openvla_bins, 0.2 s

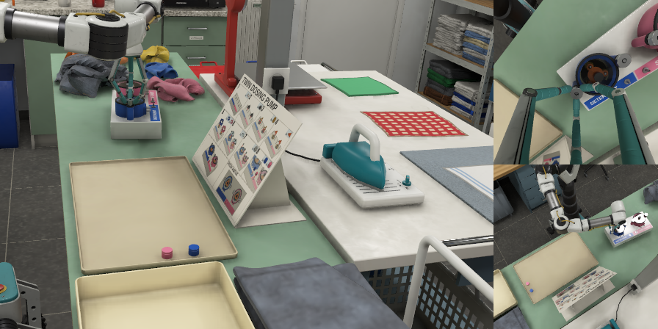R -368 -204 1955, -7 91 41, 83 -17 53, 21, tips 0 -15 199, 15 7 200, -15 10 199. Base. Camera 752, 7 -91 -40

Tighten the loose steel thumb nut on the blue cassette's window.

128 128 128 122 202 160 9 128 127 128 129 129 128 126 128 128 128 128 128
